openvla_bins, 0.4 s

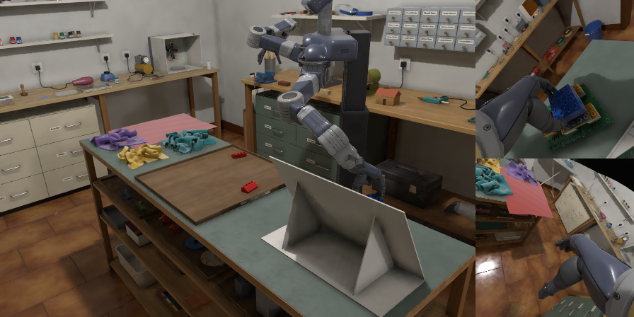R 189 -565 2316, 5 92 39, -99 -1 14, 96, tips 15 -12 123, 21 106 124, 4 106 125, -13 107 122, -28 104 102. L 405 121 1227, 8 92 39, -96 18 -21, 57, tips 16 -10 124, 24 -83 125, 7 -82 125, -10 -43 56, -22 -42 51. Base. Camera 707, -5 -92 -39

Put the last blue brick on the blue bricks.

128 128 126 128 128 128 255 128 128 128 128 128 128 128 128 128 128 128 128 128 128 128 127 123 124 128 128 128 161 126 158 134 129 112 130 128 112 131 128 128 128 128 128 128 128 128 128
